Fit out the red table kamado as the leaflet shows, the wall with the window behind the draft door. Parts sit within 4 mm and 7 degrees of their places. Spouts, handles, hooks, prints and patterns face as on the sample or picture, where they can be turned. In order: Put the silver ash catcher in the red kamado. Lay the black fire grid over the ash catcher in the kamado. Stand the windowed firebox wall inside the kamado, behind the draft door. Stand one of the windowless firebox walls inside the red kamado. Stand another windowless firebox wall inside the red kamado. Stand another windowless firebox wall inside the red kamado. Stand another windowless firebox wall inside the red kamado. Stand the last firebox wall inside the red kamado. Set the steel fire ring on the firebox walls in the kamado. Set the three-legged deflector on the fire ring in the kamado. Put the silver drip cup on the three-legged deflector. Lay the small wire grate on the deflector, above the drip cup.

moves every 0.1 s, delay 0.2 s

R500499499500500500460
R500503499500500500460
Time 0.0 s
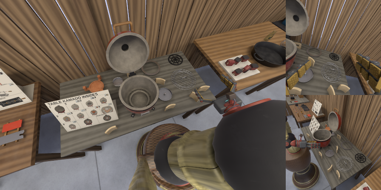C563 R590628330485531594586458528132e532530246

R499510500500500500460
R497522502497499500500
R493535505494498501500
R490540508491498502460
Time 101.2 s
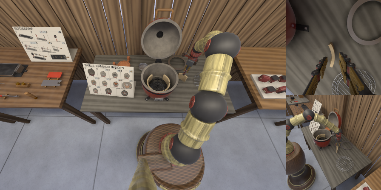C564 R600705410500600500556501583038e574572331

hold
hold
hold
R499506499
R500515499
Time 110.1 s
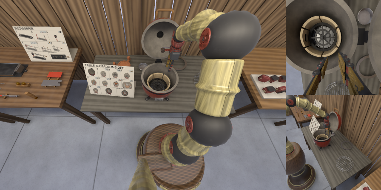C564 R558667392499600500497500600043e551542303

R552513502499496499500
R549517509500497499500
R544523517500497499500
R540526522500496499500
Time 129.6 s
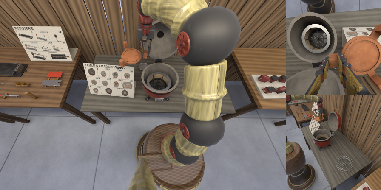C564 R511635393501600500400501500024e536536295

R553517493500483501500
R551520496500483501500
R549524497500484502500
R547528499500486502500
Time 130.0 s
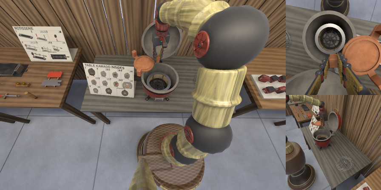C564 R532642390502600500404502473024e543535292

R544531500499489501500
R537535500499493501500
R529539500499496502500
R517542500499498502500
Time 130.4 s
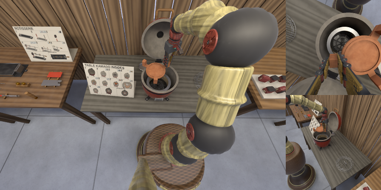C564 R549654390501600501410502455024e547537295

R507542500
R501535499
R499524498
R499510498
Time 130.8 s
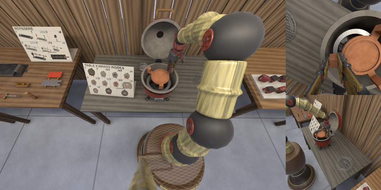C564 R557674390502600501412502452024e550544305

hold
hold
hold
R501498499499500503500
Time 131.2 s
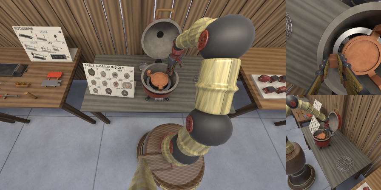C564 R557679389501600501412502452024e550545306

Re501499508
R500497499
R500496499498500502500
R499499499
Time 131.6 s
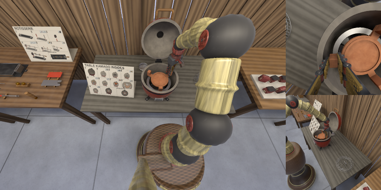C564 R557679390500600501412501452024e551545307

R498505500
R498511499
R499511499
R500510498
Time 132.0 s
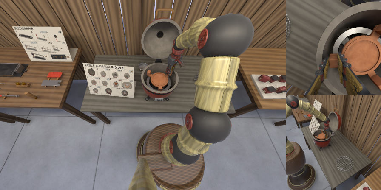C564 R557681390500600500412500452024e551546308

R500508498
R500505498
hold
R501499499
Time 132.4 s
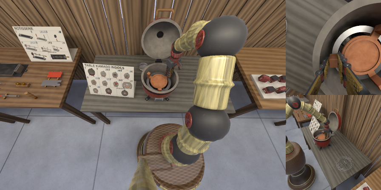C564 R556687390500600499413499452024e551549311

hold
hold
R500499499501499499510
R500499499501499499506
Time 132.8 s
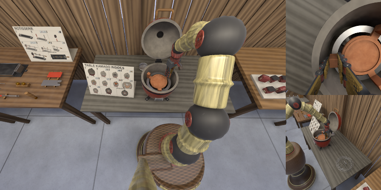C564 R556688390499600499412498452024e551549312

R501499499501500499500
hold
hold
hold
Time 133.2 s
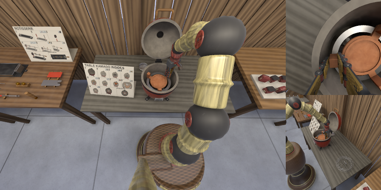C564 R556688390500600500413500451029e551549312

R501499499
hold
hold
R501488499
R501475499
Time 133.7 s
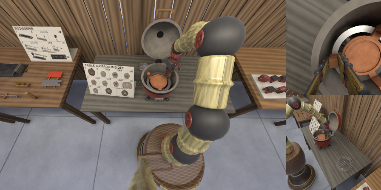C564 R556688390500600500413500451029e551549312

R500460499500499500500
R499451498499497499500
R497445497498493498500
R494445494496489498540
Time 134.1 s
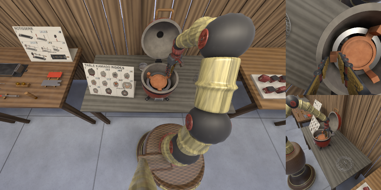C564 R556674390501600500414500450030e550543305

R490452490496488498540
R487461487496489498540
R483471485497491498540
R482481483498494498540
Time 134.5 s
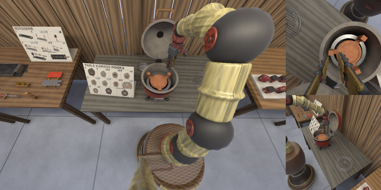C564 R553656387504600496421500438032e548538298

R484493485499497499540
R488502489499499500540
R494504494499500501540
R500501498499501501540
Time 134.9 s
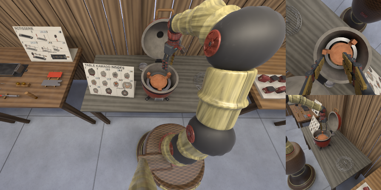C563 R545650381506600494427501432069e545535292

R502499499500501500540
R501499499500500500540
hold
hold
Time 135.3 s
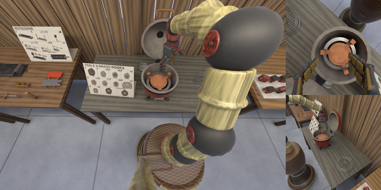C564 R545651380506600493426500433104e544535291

B503493506
B510479516
B517465526
B521457532
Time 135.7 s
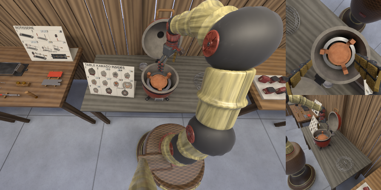C563 R546650381506600493426500432126e547535293

R504499500 B521456533
B519460530
B514471522
B507486510
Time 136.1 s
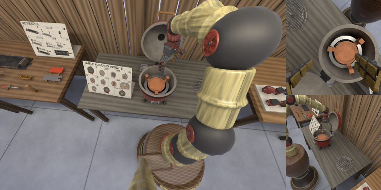C564 R544651380506600493426499433126e543535291

hold
hold
hold
hold
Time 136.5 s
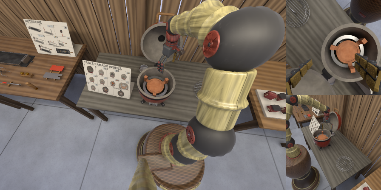C564 R544650380506600493426500433126e545535291

hold
hold
hold
hold
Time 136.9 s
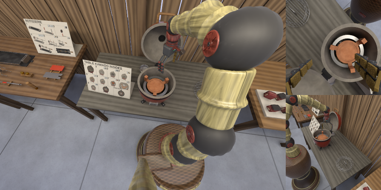C564 R545651380506600493426500433126e544535291

R491497500
R480496502500499500500
R465498505499496499500
R455501507498493498500
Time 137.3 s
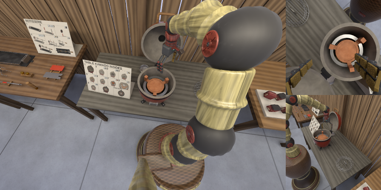C564 R541650381506600493427500432126e543535292

R449503508497490497500
R448504510497487497500
R449504510497485497500
R450505511497485496500
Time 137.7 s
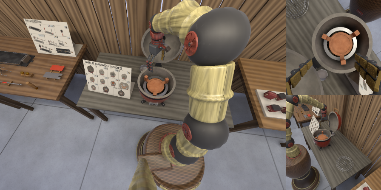C564 R523651384511599491435500424126e537538297

R450505513497484496500
R450505515497484496500
R452504518498484495500
R453504520499484495500
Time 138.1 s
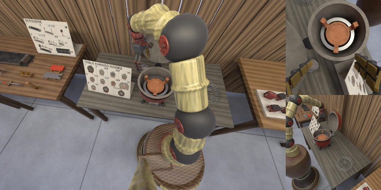C564 R501654390520597489454499411126e525545307

R455503524499484495500
R458502529499485495500
R464502535500485495500
R471502539500485495500
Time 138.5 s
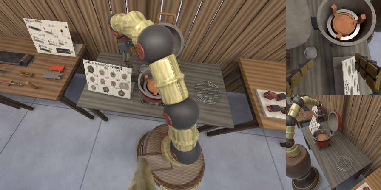C564 R481656400530595492476499403126e511556317

R481504542500485496500
R492508545501486496500
R504514543502489496500
R514520539502491497500
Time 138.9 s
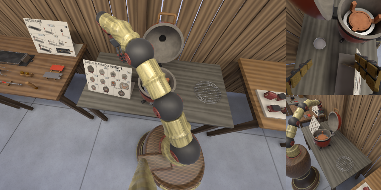C564 R470658420539592499500498400126e497580331

R523528533501494498500
R529534526501497499500
R532539519
R533541514
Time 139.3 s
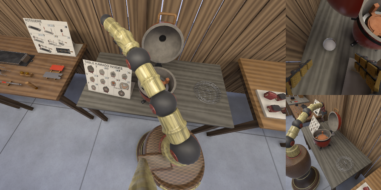C564 R477670434542591502509498400126e498596340

R532543509
R531544506
R530544504
R529544503
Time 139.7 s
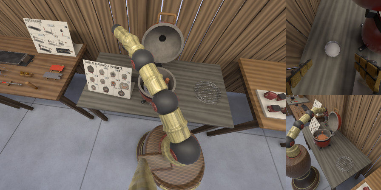C564 R488687439543590503509499400126e502600343

R526544501
R522542500
R515534499
R509524499
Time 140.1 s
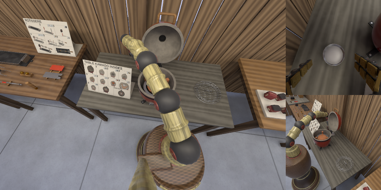C564 R499706441542591503509499400126e506606347

R504511498
hold
hold
R501497499
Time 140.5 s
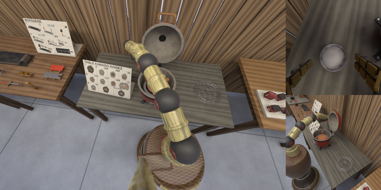C564 R502716441542590503509499400126e508610348

R502499499
R506505499
R510512499
R510519499
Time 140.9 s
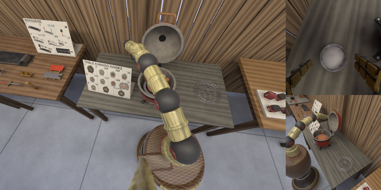C564 R502717441542591503509499400126e508611348

R508522499501500500473
R506520498
R504514499
R502507499
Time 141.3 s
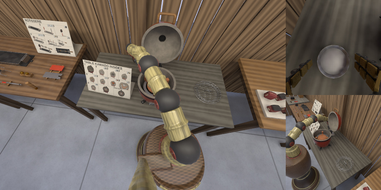C564 R505726441543590504509500400126e509616350

hold
hold
R501497498
hold
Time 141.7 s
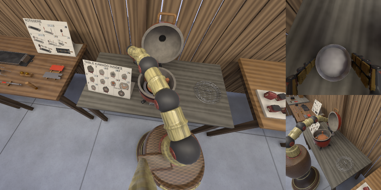C564 R506728441543590504509500400107e509618350

R501498498500500501494
hold
hold
hold
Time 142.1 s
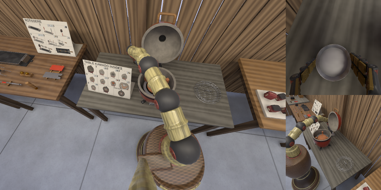C564 R506728441542591504509500400103e509617350

hold
hold
R502499499
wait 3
R500491498
R497483497
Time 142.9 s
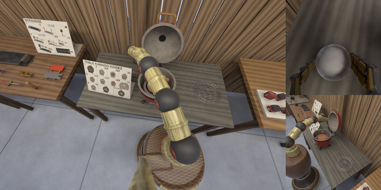C564 R506728441542591504509500400102e509617350

R486476495500499500500
R475476492
R468474490500498499500
R469472489500497500500
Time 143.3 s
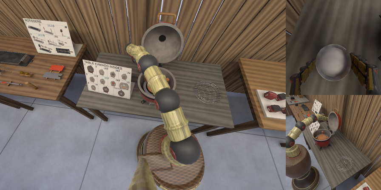C564 R500721439542591504510500401102e506612348

R476466489500495500500
R485461490500494501500
R491454490500493501500
R496448490499491500500
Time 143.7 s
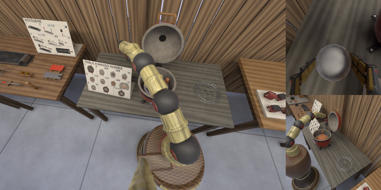C564 R489708435542591508517500402102e502602343

R500445491499490500500
R501444491500491500500
R499444490500491500500
R497446489500490499500
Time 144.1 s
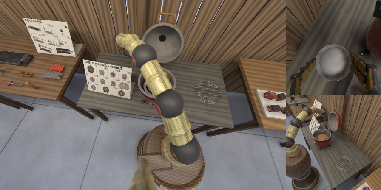C564 R488686432540591513531500405102e504583335

R495450485499490499500
R494455480499491500500
R496462473500492500500
R500470466500492500500
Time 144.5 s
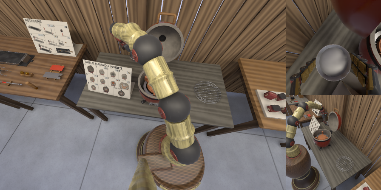C564 R486665426538591519544500410102e506568325

R505479459499492500500
R510485456499492500500
R516492457499492500500
R522497459499492500500
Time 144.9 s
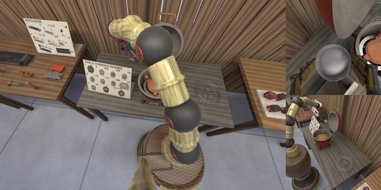C564 R487656410535590524555500417102e511552310

R529502461499491500500
R535505462499491500500
R539507464499491500500
R541508466500491500500
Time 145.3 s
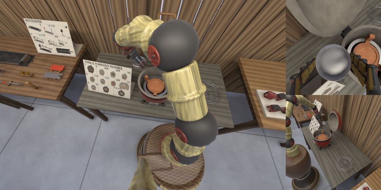C564 R496657396532591528565500424102e518544299

R542509466500491500500
R542510466499492499500
R538514467499495499500
R534520469499497499500
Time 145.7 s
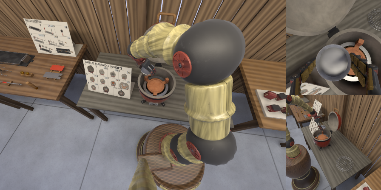C563 R515662380527591532576501435102e531535283

R528527473500498500500
R521531479500499500500
R512528487
R505521495
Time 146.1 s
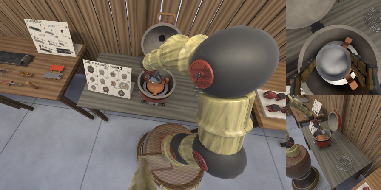C563 R526674369526591533578501438102e535535279

R501511498
hold
R501498498
hold
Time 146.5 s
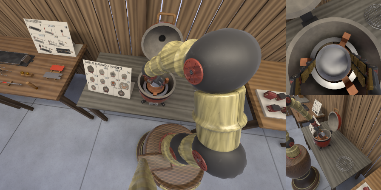C563 R527680367527591533578500438102e534538282

R502500500
R503507500502500501500
R505514500504500501500
R504516499
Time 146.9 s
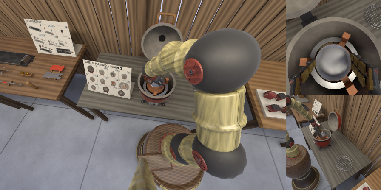C563 R528682368526591534578501438102e534538282

R502514499
R500508499
hold
hold
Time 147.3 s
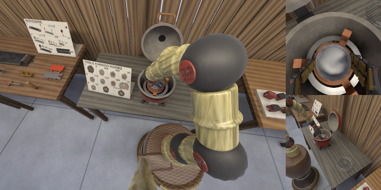C563 R529687368526590536578502438102e533542285

hold
R501500499501500502510
R501500499501500502509
hold
hold
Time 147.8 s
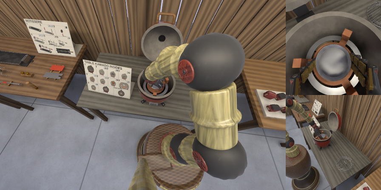C563 R528687368526590536579502438102e533541285

R501499498
hold
hold
hold
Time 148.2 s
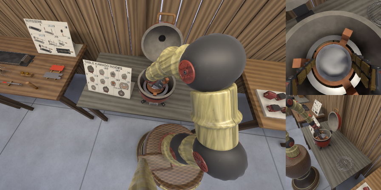C563 R528688367525590536578503438112e533542284

R500488498500500500506
R499477496500500500460
R500467495500500500460
R504465494500501500460
